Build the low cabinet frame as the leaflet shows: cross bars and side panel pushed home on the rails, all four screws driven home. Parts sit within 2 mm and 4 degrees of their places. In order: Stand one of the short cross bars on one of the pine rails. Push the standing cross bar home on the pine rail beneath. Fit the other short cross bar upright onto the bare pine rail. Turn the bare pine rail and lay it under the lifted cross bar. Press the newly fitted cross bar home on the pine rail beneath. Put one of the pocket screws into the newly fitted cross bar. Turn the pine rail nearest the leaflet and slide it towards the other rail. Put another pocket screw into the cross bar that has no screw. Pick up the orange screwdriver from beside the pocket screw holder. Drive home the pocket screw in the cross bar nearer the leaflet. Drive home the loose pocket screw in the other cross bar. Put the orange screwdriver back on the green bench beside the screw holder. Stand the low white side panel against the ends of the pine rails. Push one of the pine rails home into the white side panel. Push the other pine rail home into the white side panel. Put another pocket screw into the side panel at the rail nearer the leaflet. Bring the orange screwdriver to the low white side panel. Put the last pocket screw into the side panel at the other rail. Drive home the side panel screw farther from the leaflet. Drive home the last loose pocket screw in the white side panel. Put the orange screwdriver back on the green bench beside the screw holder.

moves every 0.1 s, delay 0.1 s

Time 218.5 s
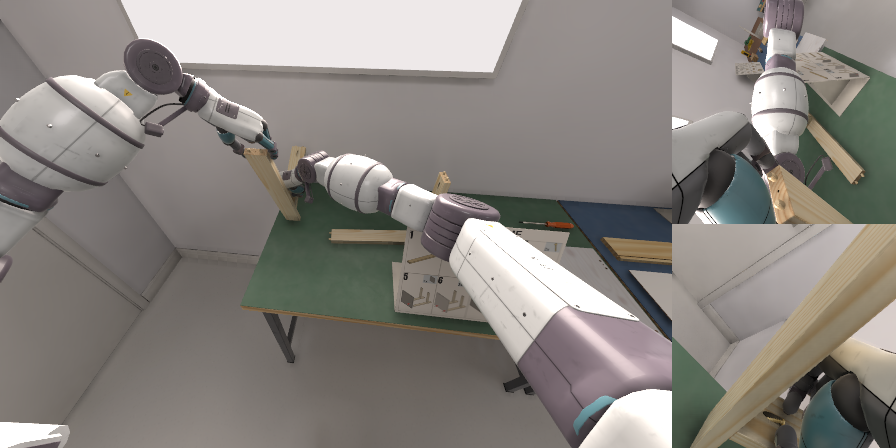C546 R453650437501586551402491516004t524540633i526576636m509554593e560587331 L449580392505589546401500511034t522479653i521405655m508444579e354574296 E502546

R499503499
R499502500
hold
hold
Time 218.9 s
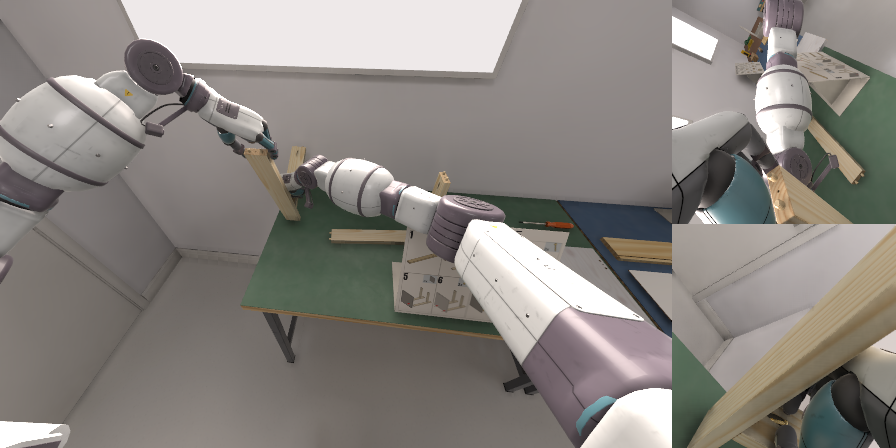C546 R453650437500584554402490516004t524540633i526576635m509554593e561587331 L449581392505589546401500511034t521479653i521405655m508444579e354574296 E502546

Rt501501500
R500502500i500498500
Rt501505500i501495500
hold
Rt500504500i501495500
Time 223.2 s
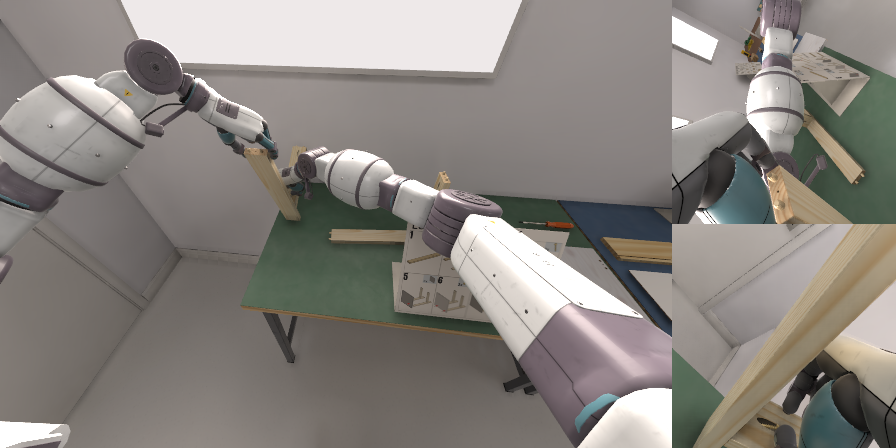C546 R453646436499589545402491517005t524540633i527576636m508554593e559584332 L449581392506589546401500511034t521479653i521405655m508444579e354574296 E502546

R500487500
hold
hold
hold
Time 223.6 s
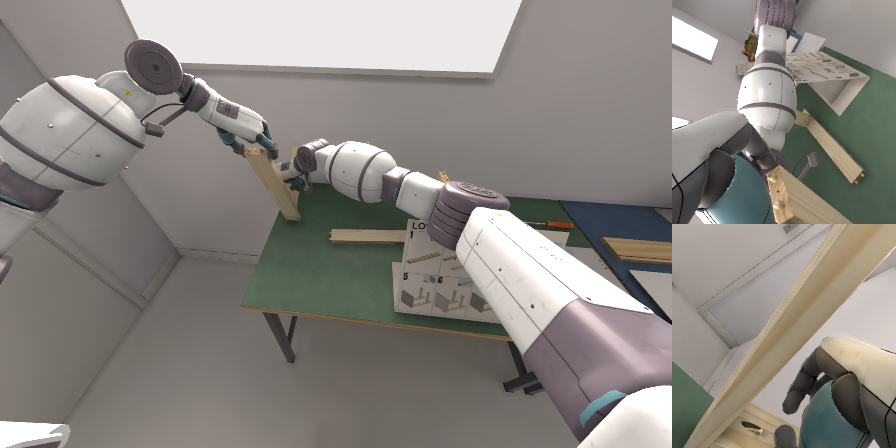C546 R453641436499589545402491517005t524540633i527576636m508554593e561581333 L449581392506589546401500511034t521479653i521405655m508444579e354574296 E502546

hold
Rt500499501i499502502
Rt500490510i497513512
Rt500476519i495532519
Rt499456518i496545515
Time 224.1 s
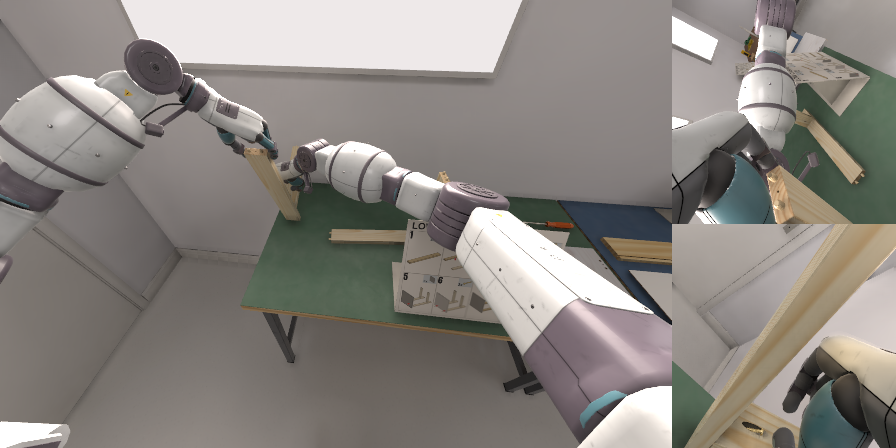C546 R453641436499589545402491517014t524535639i525584644m508554593e561581333 L449581392506589546401500511034t521479653i521405655m508444579e354574296 E502546

Rt498457509i498538505
Rt499472501i500519499
Rt498488498i500507498
Rt498495499
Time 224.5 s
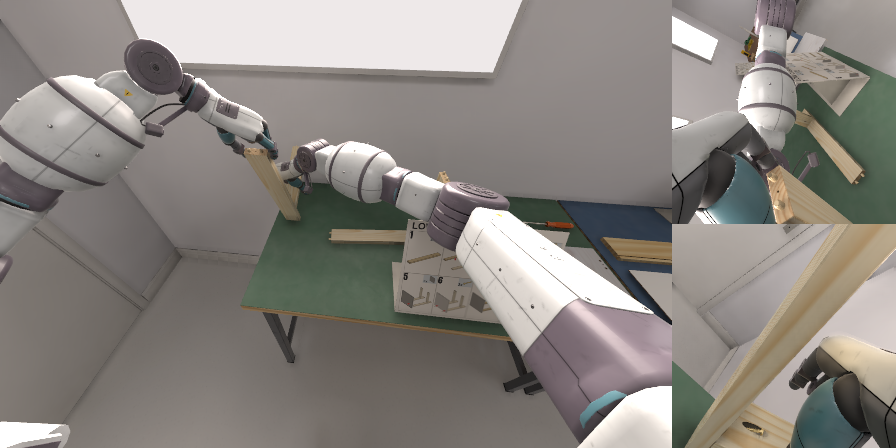C546 R453641436499589545402491517080t523490653i521627654m508554593e561581333 L449581392506589546401500511034t521479653i521405655m508444579e354574296 E502546

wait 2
R500502497499499496500t500507501i500497501
R499504495499498492500t500511502i500494502
R498505495500498493500t500513501i500491502
R499506497t500512500i500490501
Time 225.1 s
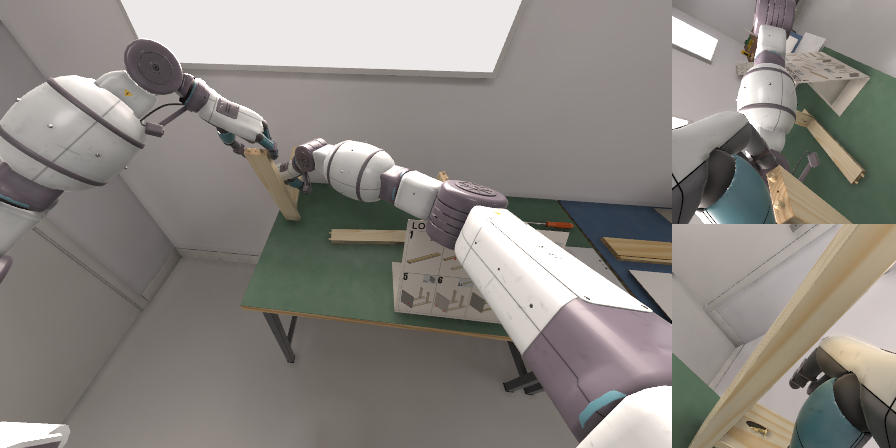C546 R453642435503589545401496515077t521493653i521627654m508554593e559580334 L449581392505589546401500511034t521479653i521405655m508444579e354574296 E502546

Rt500510500i500489500
R501501499t500510500i500490500
Rt500510500i500490500
Rt500511500i500490500
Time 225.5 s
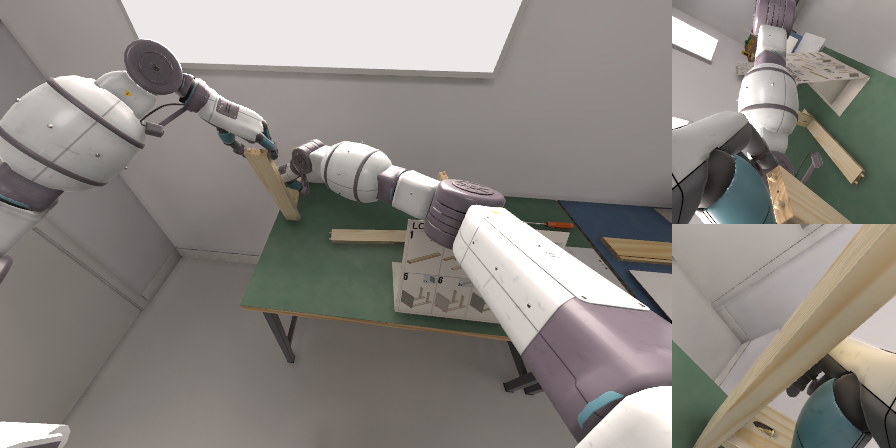C546 R453643434505589545401498515057t521506653i521613655m508554593e559580334 L449581392506589546401500511034t521479653i521405655m508444579e354574296 E502546

Rt500510500i500491500
Rt500509500i500490500
Rt500509500i500490500
Rt500508500i500489500
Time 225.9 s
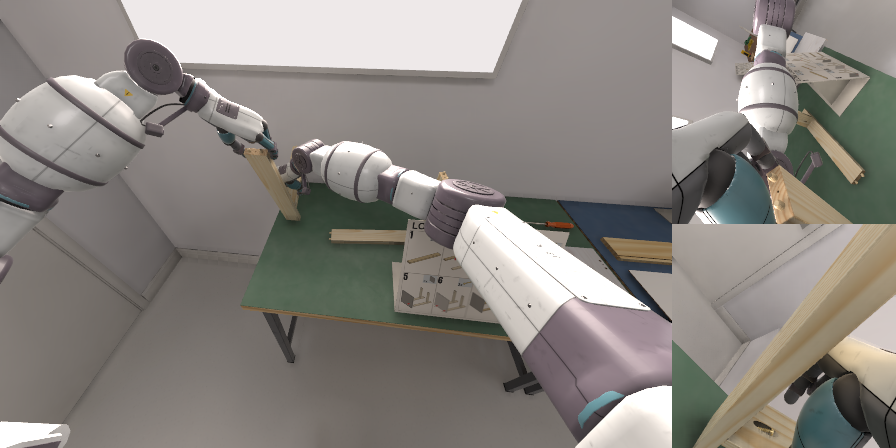C546 R453643434505589545401498515039t521518653i521601655m508554593e559580334 L449581392506589546401500511034t521479653i521405655m508444579e354574296 E502546

Rt500509500i501489500
Rt500509500i501489500
Rt500510500i501489500
Rt500510500i501489500
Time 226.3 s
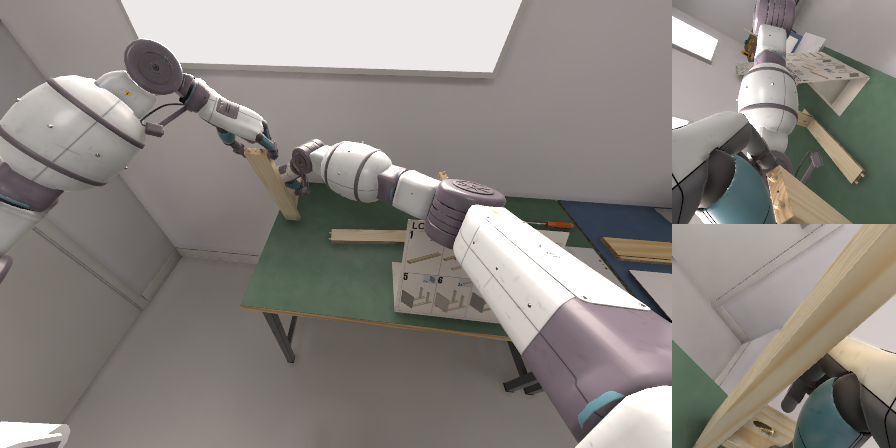C546 R453643434505589545401498515022t521528654i522588655m508554593e559580334 L449581392506589546401500511034t521479653i521405655m508444579e354574296 E502546

Rt500510500i501493500
Rt500504500i501493500 Lt503468492
Rt500504500
R500501500t500503499i500495499m500500499
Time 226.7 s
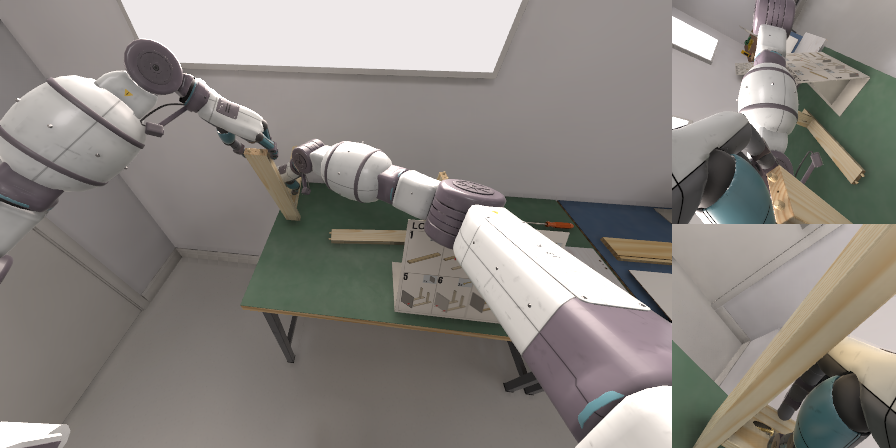C546 R453643434505589545401498515006t521539654i524577655m508554593e559580334 L449581392506589546401500511034t521479653i521405655m508444579e354574296 E502546

R500502500500499499500t500501500i500499500m500499500
R501503499499497498500t500501500m500500501
Ri500501500m500500501
R500501500
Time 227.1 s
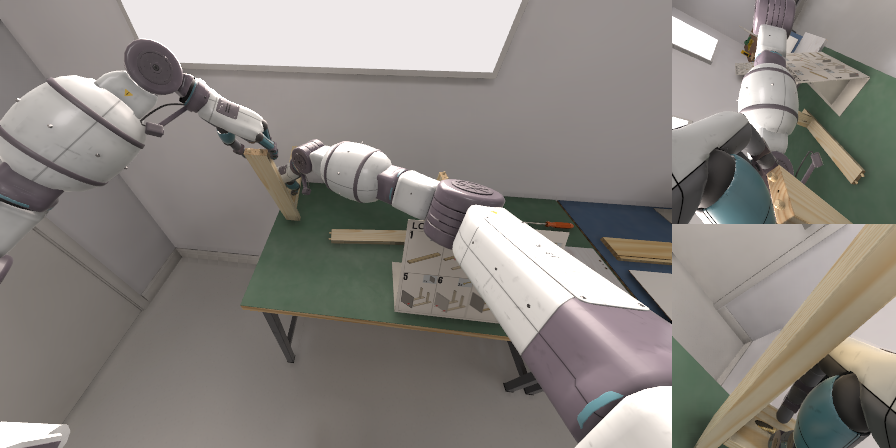C546 R453644434505589545401500513003t521541653i524574655m508554593e559580334 L449581392505589546401500511034t521479653i521405655m508444579e354574296 E502546

hold
R500501500
R500502500
R500504500
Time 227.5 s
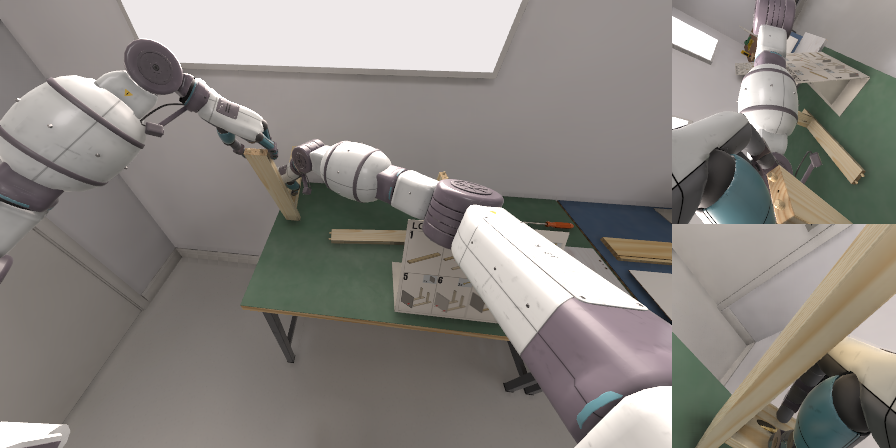C546 R453644434506589544401500512002t521541654i524574655m508554593e558580334 L449581392505589546401500511034t521479653i521405655m508444579e354574296 E502546

R500505500
R500504501
R500503501
R500503501
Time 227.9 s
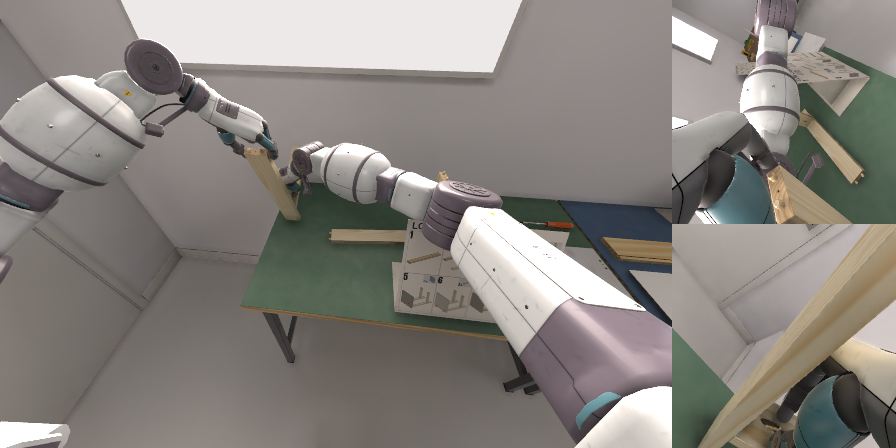C546 R453646434506589544401500512002t521541654i524574655m508554593e558580334 L449581392505589546401500511034t521479653i521405655m508444579e354574296 E502546

R500504501
Ri500501501
R501504502
Ri499502501
R501505502
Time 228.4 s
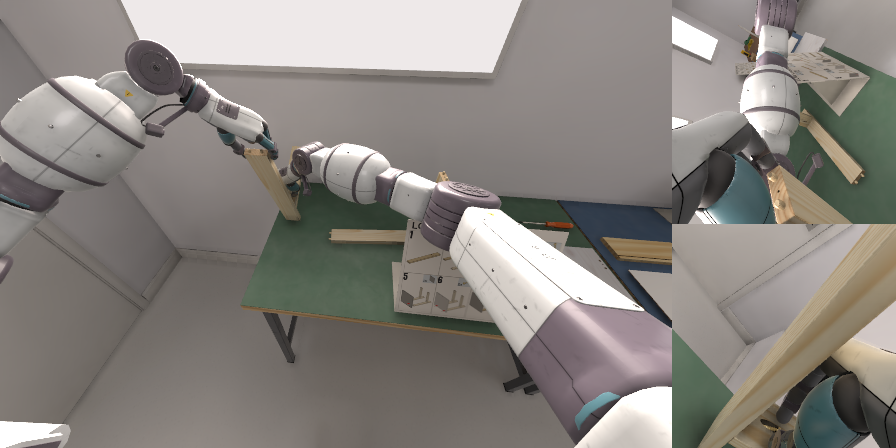C546 R453646434505589544401500512002t521541654i524573655m508554593e557581334 L449581393505589546401500511034t521479653i521405655m508444579e354574296 E502546

Ri499504501
hold
R501502501
R501498499i499505500
R500494498
R499490498
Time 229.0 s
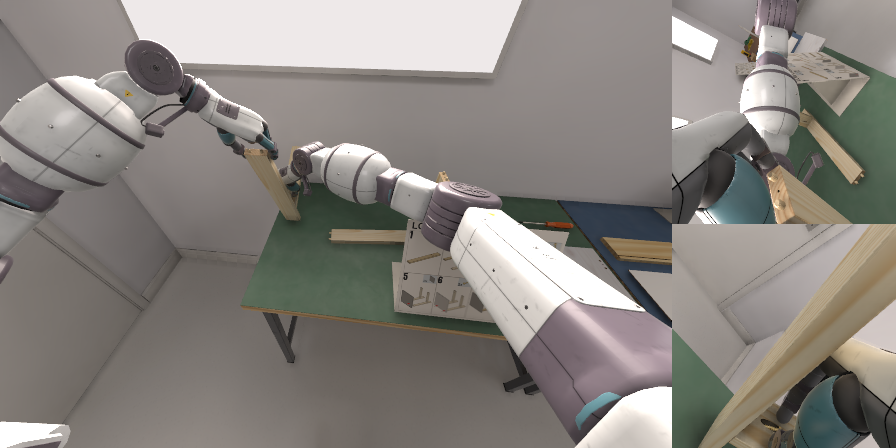C546 R453646434505590544401500512003t521541654i524575655m508554593e558581334 L449581392505589546401500511034t522479653i521405655m508444579e354574296 E502546

R500490499i500499500
Ri500498500
hold
hold
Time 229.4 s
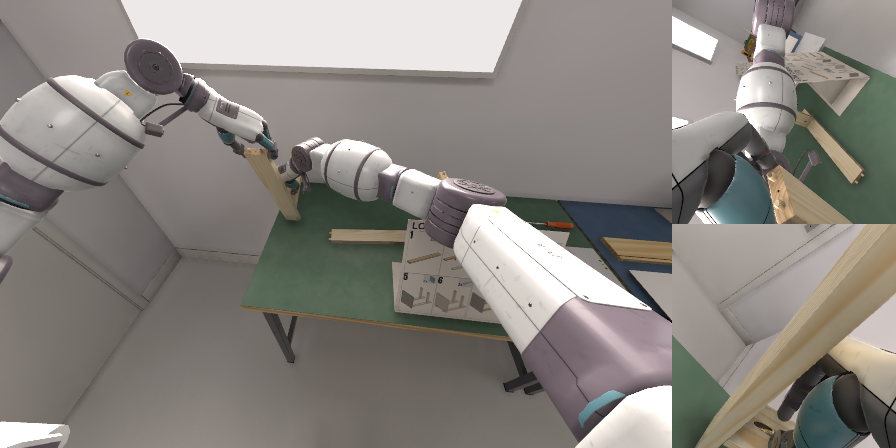C546 R453642433506589544401500512003t521541654i524576655m508554593e559579334 L449581392505589546401500511034t522479653i521405655m508444579e354574296 E502546

Ri500499500
hold
R500500500t500495501i499508502
Rt500478503i498526503
Rt500460502i498539501
Rt500454498i499541497
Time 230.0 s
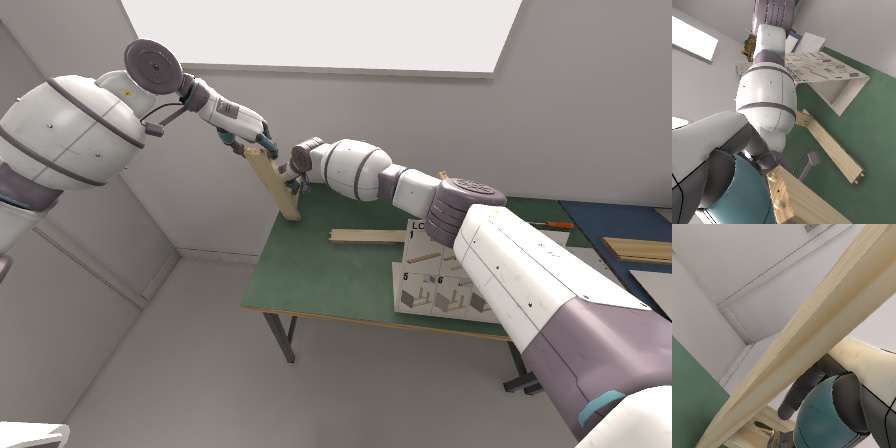C546 R453642433506589544401500512013t521536655i523584657m508554593e559579334 L449581392505589546401500511034t522479653i521405655m508444579e354574296 E502546

Rt501464495i500531495
Rt500480496i500518496
hold
hold
